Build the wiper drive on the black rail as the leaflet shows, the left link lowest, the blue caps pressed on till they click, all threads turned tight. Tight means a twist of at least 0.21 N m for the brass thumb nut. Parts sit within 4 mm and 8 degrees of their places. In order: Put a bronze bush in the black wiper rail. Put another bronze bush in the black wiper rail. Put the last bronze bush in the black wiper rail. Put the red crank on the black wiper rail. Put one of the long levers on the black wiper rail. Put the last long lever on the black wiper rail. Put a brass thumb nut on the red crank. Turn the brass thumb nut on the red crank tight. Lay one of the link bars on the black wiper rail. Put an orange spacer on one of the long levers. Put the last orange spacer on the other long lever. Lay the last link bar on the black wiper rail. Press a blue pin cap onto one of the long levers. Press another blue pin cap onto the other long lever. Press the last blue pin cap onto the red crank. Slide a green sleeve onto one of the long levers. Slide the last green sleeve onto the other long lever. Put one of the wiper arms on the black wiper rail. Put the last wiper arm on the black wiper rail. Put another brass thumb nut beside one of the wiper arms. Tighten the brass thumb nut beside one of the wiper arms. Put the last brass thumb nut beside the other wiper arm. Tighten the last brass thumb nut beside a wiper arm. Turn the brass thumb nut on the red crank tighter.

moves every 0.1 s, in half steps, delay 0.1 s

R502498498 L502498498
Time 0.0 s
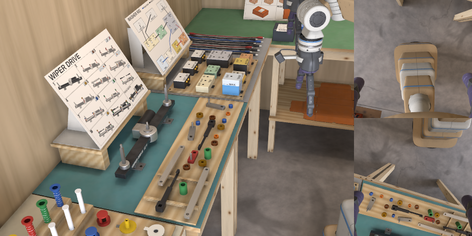C532 R587630566500600500495500400126t500426646i500574647e640567585 L580646500500600500505500600126t500575646i500426647e619578455

hold
hold
L504498496
hold
hold
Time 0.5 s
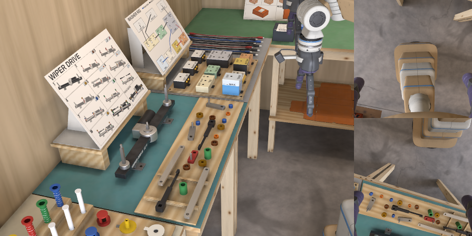C532 R587630566500600500495500400126t500426646i500574647e640567585 L580646500500600500504500600126t500575646i500426647e619578455

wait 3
Rt500501500i500499500
R504498496t500512500i500488500
R504500496
Rt500510499i500490499
Rt500507499i500490499
Rt500506500i500489500
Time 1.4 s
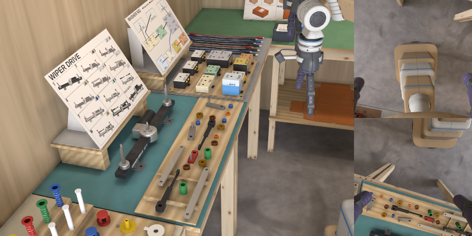C532 R587630566500600500495500400107t500438646i500561647e640568586 L580646500500600500504500600126t500575646i500426647e619578455

Rt500506500i500488500
Rt500506500i500488498
Rt500507500i500488494
R504496496t500508500i500487488
Rt500508500i500487486
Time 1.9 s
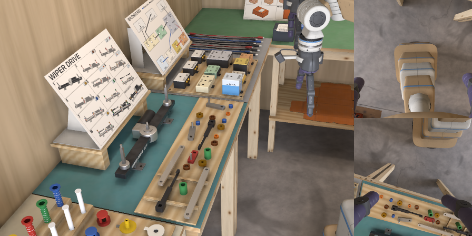C532 R587630566500600500495500400079t500448646i500543644e640568586 L580646500500600500504500600126t500575646i500426647e619578455

R504496496t500508496i500489490
R504496496t500508493i500491495
Rt500508490i500497499
Rt500512488i500496500
Rt500510491i500498500
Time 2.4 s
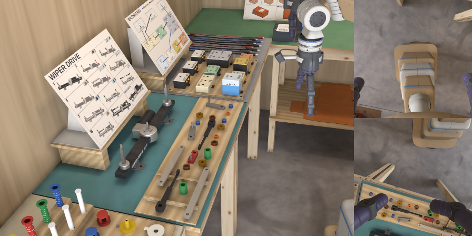C532 R587630565500600500495500400049t500461639i500527631e640567586 L580646500500600500504500600126t500575646i500426647e619578455

Rt500508495 L502496498
R502490498t500504499i500498499e496494498 L502490498e500492500
R504480498t500500503i500489496e492486500 L502480496e502480498
R504468496t500497501i500500499e488476503 L504468496e502468498
R502458496t500502499i500502501e490466500 L504460498e504460500
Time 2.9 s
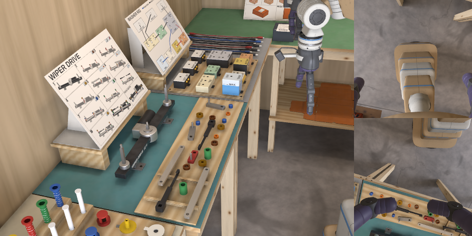C532 R587628565500600500495500400034t500472631i500523630e640566586 L580644499500600500504500600126t500575646i500426647e619576455

R502448498e494456492 L502450498e508454502
R502444498e499454482 L502444496e510454504
R502448496e499456486 L502448496e506456502
R502454496e496458494 L504454496e502458500
R502456498e496458498 L504456498e500458500
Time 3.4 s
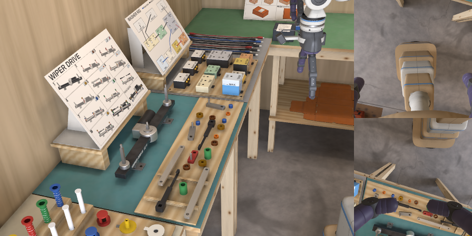C532 R587615565500600500495500400034t500474630i500524631e639555584 L580631499500600500504500600126t500575646i500426647e622564455

R502456498e496458498 L502456498e500458502
R504454496e496458498 L502454498e502458502
R504452496e496458496 L502452498e502456502
R504452498e496458496 L502454496e500456500
R502456498e496458500 L504456496e498458500
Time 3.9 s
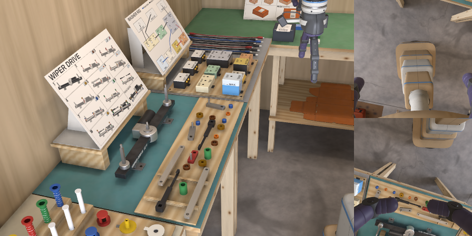C532 R587604565500600500495500400034t500474630i500524631e639543584 L580619500500600500504500600126t500575646i500426647e623552455

R502458496e496458500 L504456496e498458500
R502454496e496458496 L502454498e500458500
R504454498e496458498 L502456498e500458500
R504456498e496460500 L504456498e500458500
R504456496e496458496 L502454496e500458500
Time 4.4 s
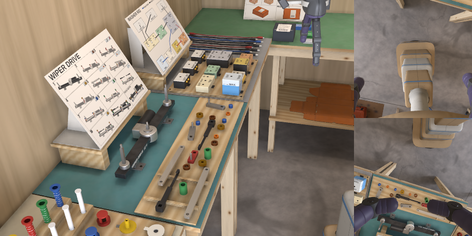C532 R587592565500600500495500400034t500474630i500524631e639532584 L580608500500600500504500600126t500575646i500426647e623540455

R502456496e496460496 L502456496e500458500
R502456496e496458498 L502456496e500458500
R502462498e494462506 L504462496e496460498
R504470498e491466514 L504470498e492462498
R504482496e492480508 L504482498e496478498
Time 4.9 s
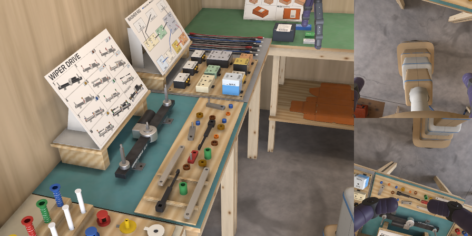C532 R587581565500600500495500400034t500474630i500524631e639520584 L580597499500600500504500600126t500575646i500426647e623528455

hold
hold
hold
hold
hold
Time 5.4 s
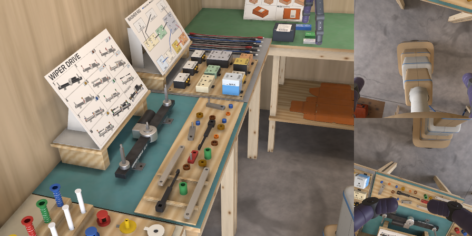C532 R587579565500600500495500400034t500474630i500524631e639518586 L580595500500600500504500600126t500575646i500426647e623525454

B501500501
B504500504
B508499509
B514499515
B519499521
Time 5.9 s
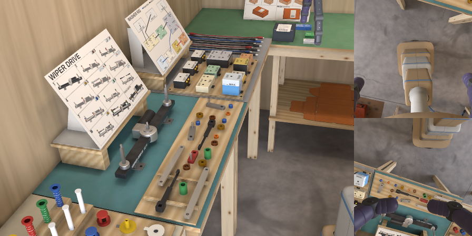C532 R584579564500600500497500400034t500474630i500524631e636518585 L578595498500600500503500600126t500575646i500426647e622525454

R498498498 B524498527
L500498496 B529498532
B533498536
B535498539
B538498543
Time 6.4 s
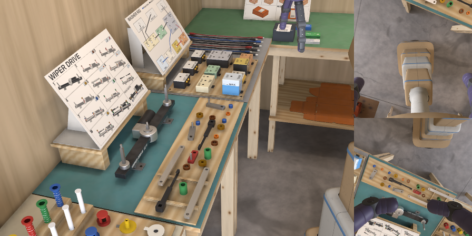C532 R562579556500600500508500400034t500474630i500524631e613518583 L563595489500600500491500600126t500575646i500426647e613525451

R506496496 B541498545
B543498547
B545498549
B546498550
B546498550
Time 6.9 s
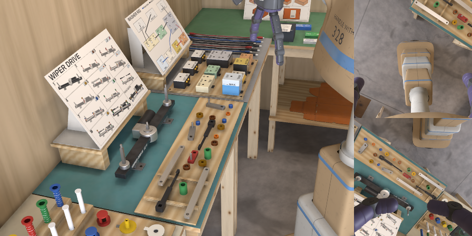C532 R532579538500600500526500403034t500474630i500524631e579518574 L545595473500600500474500597126t500575646i500426647e601525443

B544499548
B543498547
B540498545
B538498542
B536498539
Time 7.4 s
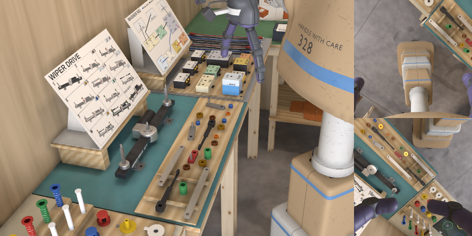C532 R505579515500600500542500409034t500474630i500524631e545518559 L529595453500600500458500591126t500575646i500426647e589524434

B532498535
B526499529
B523499525
B518499520
B512499514
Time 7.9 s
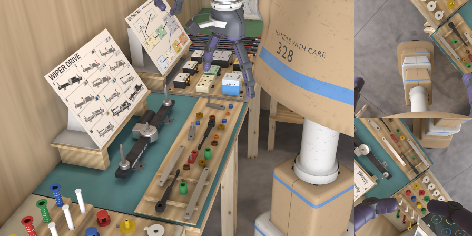C532 R489579497500600500552500415034t500474630i500524631e522518544 L520595439500600500448500585126t500575646i500426647e582524426

B507499508
hold
hold
hold
hold
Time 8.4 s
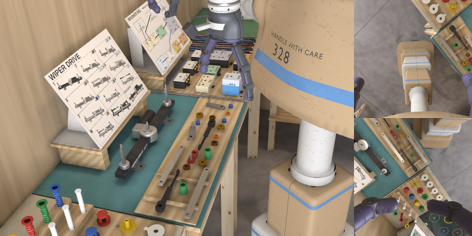C532 R487579495500600500554500416034t500474630i500524631e518518541 L519595437500600500446500584126t500575646i500426647e581524424

hold
hold
hold
hold
hold
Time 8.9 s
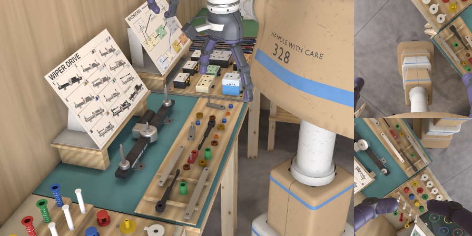C532 R487579494500600500554500416034t500474630i500524631e518518541 L519595436500600500446500584126t500575646i500426647e581525424

R504500498
R502506498500498498500
R500514496500496496500
R496526494502492494500
R494536492502490492500
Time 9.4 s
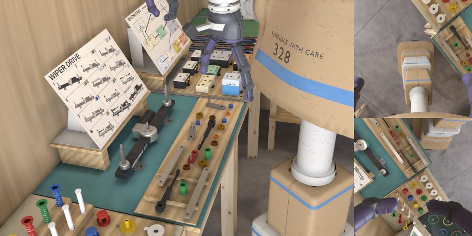C532 R487582494502600500555499417034t500474630i500524631e516518541 L519595436500600500446500584126t500575646i500426647e581525424

R494546492500488490500
R494556492499486488500e444534496
R496568490499484484500e434544495
R498576490497482482500e432552495
R501586488495482482500e430560499
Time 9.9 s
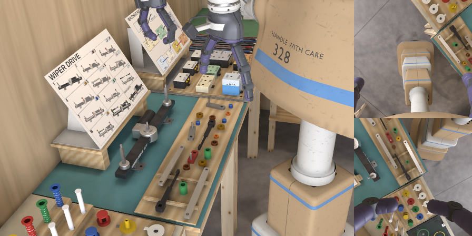C532 R484597492514599502565492425034t500474630i500524631e504526540 L519595436500600500446500584126t500575646i500426647e581525424

R507592488493482480500e432568503
R512598491491484478500e434576507
R518606491487486477500e433590511
R524606493485488477500e439598519
R532610495483492477500e445606526
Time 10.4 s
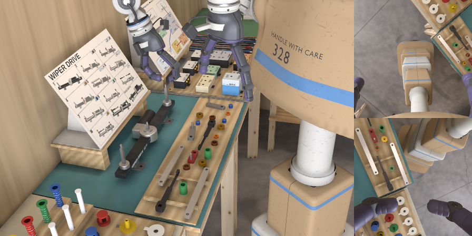C532 R487624489534594497572472437034t500474630i500524631e486545541 L519595436500600500446500584126t500575646i500426647e581525424

R536606500481496477500e455608532
R542606504481502477500e466610539
R546608510481506479500e476616551
R545602516483512483500e488610558
R547598522483516485500e503610566
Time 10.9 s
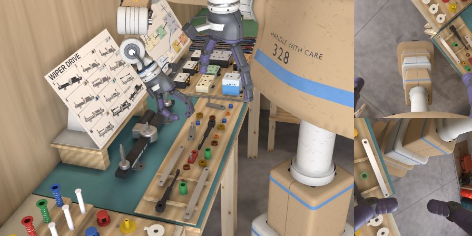C532 R497653489552584483564448444034t500474630i500524631e475574551 L519595436500600500446500584126t500575646i500426647e581525424

R547594528487520487500e515600569
R544590538490524490500e527590575
R540584546492528494500e537574582
R534578553498530498500e543560580
R529574563504532502500e549546580
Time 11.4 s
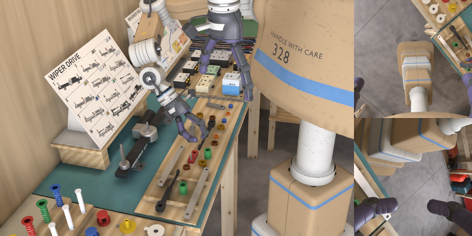C532 R508678498554576464547437437034t500474630i500524631e480598569 L519595436500600500446500584126t500575646i500426647e581524424

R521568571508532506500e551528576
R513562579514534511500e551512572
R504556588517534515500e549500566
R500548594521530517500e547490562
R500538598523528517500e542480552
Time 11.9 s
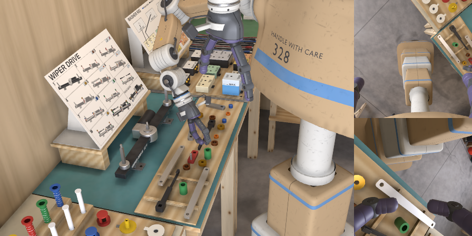C532 R510696519536584460530449420034t500474630i500524631e493605589 L519595436500600500446500584126t500575646i500426647e581525424

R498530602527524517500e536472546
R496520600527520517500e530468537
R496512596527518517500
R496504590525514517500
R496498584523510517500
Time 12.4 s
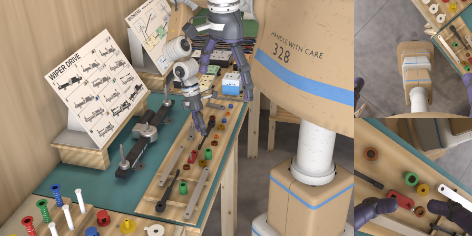C532 R508703546516596476518473405034t500474630i500524631e503597600 L519595436500600500446500584126t500575646i500426647e581525424

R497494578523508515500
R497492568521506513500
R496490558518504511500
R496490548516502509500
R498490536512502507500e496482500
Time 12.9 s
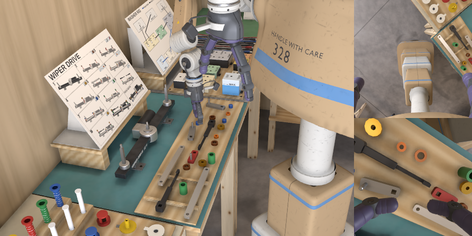C532 R506702565504600494515493401034t500474630i500524631e505588604 L519595436500600500446500584126t500575646i500426647e581525424

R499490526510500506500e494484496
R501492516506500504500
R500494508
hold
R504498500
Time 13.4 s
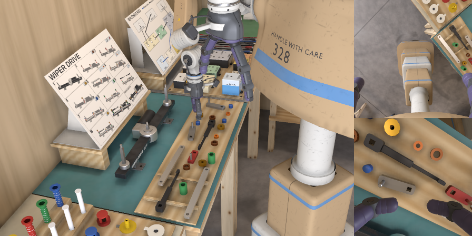C532 R506700570500600499514499401034t500474630i500524631e505584604 L519595436500600500446500584126t500575646i500426647e581525424

hold
hold
R508502496502508500500
R514510491502520500500
R525522485500538500500
R533534479500558500500
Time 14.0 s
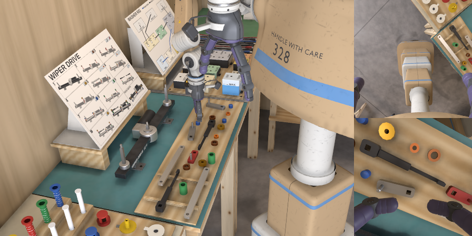C532 R507702569500600500504500400034t500474630i500524631e505587604 L519595436500600500446500584126t500575646i500426647e581525424

R541544474500572500500
R547548472500578500500
R545546474500576502500
R539540476500568502500
R529528483500546500500
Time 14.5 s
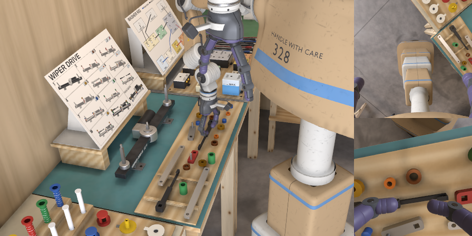C532 R518715562500600500442500419034t500474630i500524631e508603603 L519595436500600500446500584126t500575646i500426647e581525424

R518516489500528500500
R510506494500514500500
hold
hold
hold
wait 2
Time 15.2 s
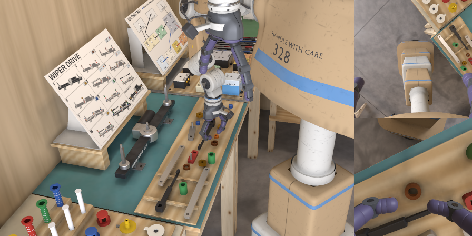C532 R520718560500600500428500431034t500474630i500524631e510609602 L519595436500600500446500584126t500575646i500426647e581525424

R502496498
R500496498
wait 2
R504498500
R504500500
R504508500
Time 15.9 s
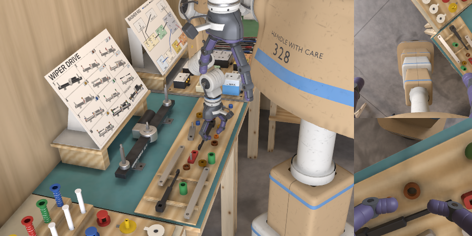C532 R520718560500600500428500431034t500474630i500524631e510609602 L519595436500600500446500584126t500575646i500426647e581525424

R504518500
R506528498
R504536500
R504530500
R502518500
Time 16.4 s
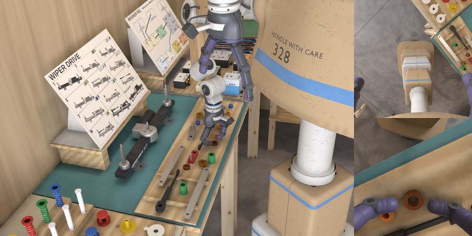C532 R521726560501600500428500431034t500474630i500524631e512614601 L519595436500600500446500584126t500575646i500426647e581525424

hold
R502500498
Rt500505500i500495500
hold
hold
Rt500503500i500496500
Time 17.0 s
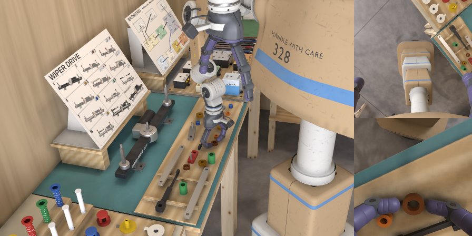C532 R521727560500600500428500431027t500478630i500521630e512616600 L519595436500600500446500584126t500575646i500426647e581525424

Ri500496500
Rt500502500i500496500
Rt500499500i500499500
Rt500501499i500496498
Rt500503498i500493497
Rt500505498i500492497
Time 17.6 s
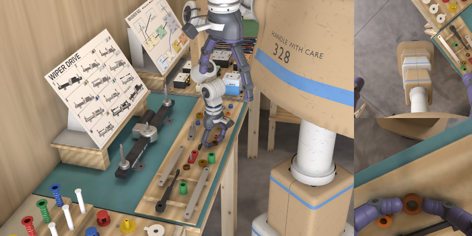C532 R521727560500600500428500431022t500479629i500518630e512616600 L519595436500600500446500584126t500575646i500426647e581525424

Rt500506498i500492497
hold
Ri500492497
hold
hold
R502486500
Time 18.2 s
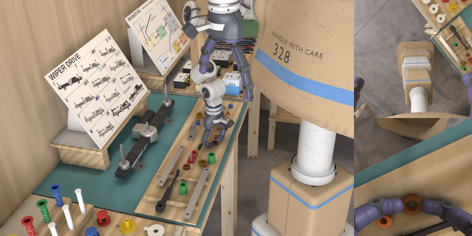C532 R521727560500600500428500431019t500481629i500516630e512616600 L519595436500600500446500584126t500575646i500426647e581525424

R500472502
R491454514
R479442531
R460438556
R445440578500502500500
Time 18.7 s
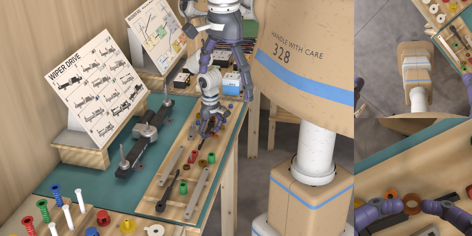C532 R517717565500600500428500431019t500481629i500516630e510607603 L519595436500600500446500584126t500575646i500426647e581525424

R438442587
R434440589
R434438591
R436440589
R434438589
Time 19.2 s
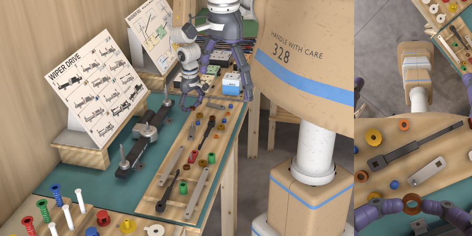C532 R500702588500600500427500431019t500481629i500516630e504580603 L519595436500600500446500584126t500575646i500426647e581525424

R434438589500502500500
R434440589
R436444587
R447462576
R453478566
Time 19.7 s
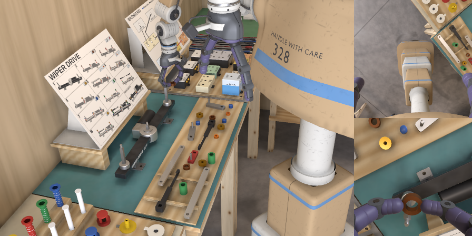C532 R482687612501600500427500432019t500481629i500516630e504566600 L519595436500600500446500584126t500575646i500426647e581525424

R470498543
R483506525
R495506512
hold
R504496500
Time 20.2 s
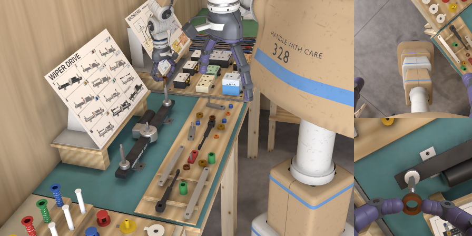C532 R475688621501600500427500432019t500481629i500516630e504570601 L519595436500600500446500584126t500575646i500426647e581525424

hold
hold
R504506498
R504518498502500498500
R504524500
R504528500
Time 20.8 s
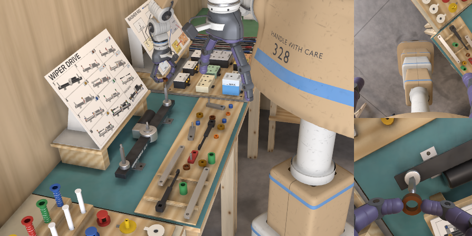C532 R475690621501600500427501432019t500481629i500516630e503572601 L519595436500600500446500584126t500575646i500426647e581525424

R504534498
R504536498
R504544498
R504552500
R504556500
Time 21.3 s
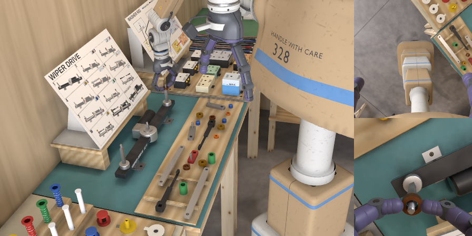C532 R475700621502600500427501432019t500481629i500516630e504583603 L519595436500600500446500584126t500575646i500426647e581525424

R504554498
R504542498
R504526498
R504510498
hold
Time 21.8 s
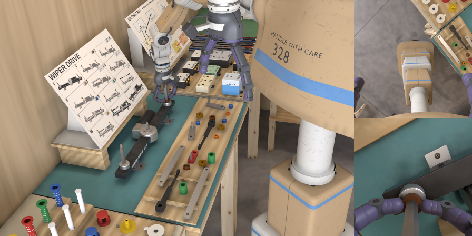C532 R475713621502600500427501432019t500481629i500516630e507599603 L519595436500600500446500584126t500575646i500426647e581525424

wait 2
Rt500503499i500496498
Rt500501500i500499500
Rt500498500i500502500
Rt500495500i500504500
Rt500494500i500507500
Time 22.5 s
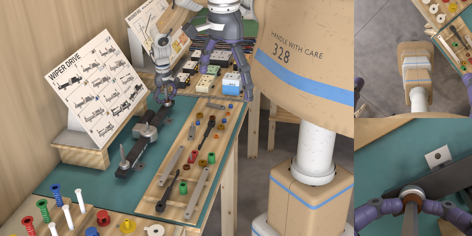C532 R475714621501600501427502432022t500479629i500518630e507599603 L519595436500600500446500584126t500575646i500426647e581525424

Rt500494501i500508501
Rt500498501
Rt500501500i500503501
Ri500500501
Rt500501500i500499500
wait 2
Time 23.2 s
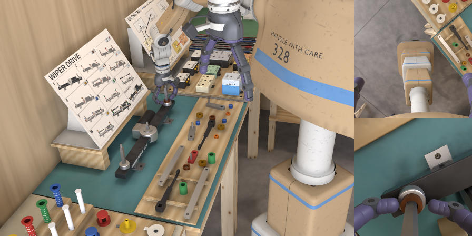C532 R475714621501600501427502432033t500475630i500525631e507599603 L519595436500600500446500584126t500575646i500426647e581525424

hold
hold
R506494498
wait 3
R504484500
R504470500
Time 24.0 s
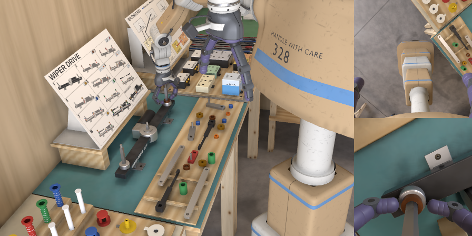C532 R476714621502600501427502432033t500475630i500525631e507599603 L519595436500600500446500584126t500575646i500426647e581525424

R504446500
R504426498
R508412496
R514412495
R533440487498502500500
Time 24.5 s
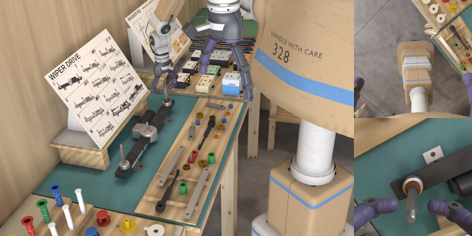C532 R476700621501600501427502432033t500475630i500525631e503581602 L519595436500600500446500584126t500575646i500426647e581525424

R553480482498504500500t500499500
R575518475498504500500
R589544470498506500500
R596554466500506500500
R602558464500506502500
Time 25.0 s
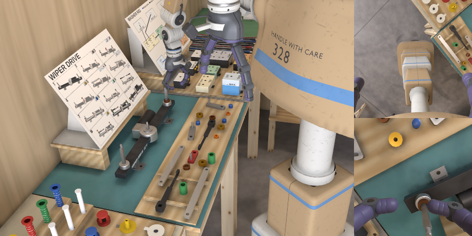C532 R490697616501600500424501435034t500474630i500525631e504573602 L519595436500600500446500584126t500575646i500426647e581525424

R600558464500506502500
R598556464500506502500
R587548468500504500500
R571540475500504500500
R551528482
